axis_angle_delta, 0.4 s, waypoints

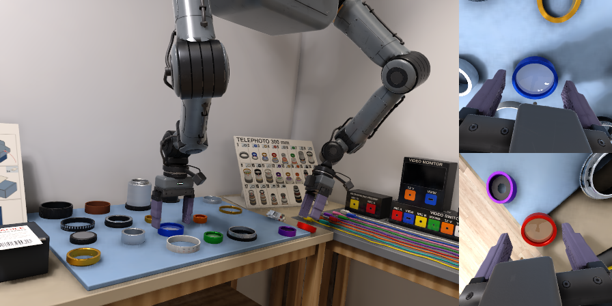R 20 -300 60, 0 39 -92, 83 -52 -22, 77. L 180 106 45, 0 0 -100, -2 -100 0, 86. Base. Camera -604 655 334, 73 -68 -10, -68 -73 9

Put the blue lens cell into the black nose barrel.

right position: 0.0 0.0 0.0; rotation: -0.74 0.43 -0.51 0.2
left position: 0.0 0.0 -1.0; gripper: 5.6
base: 0.0 0.0 0.0
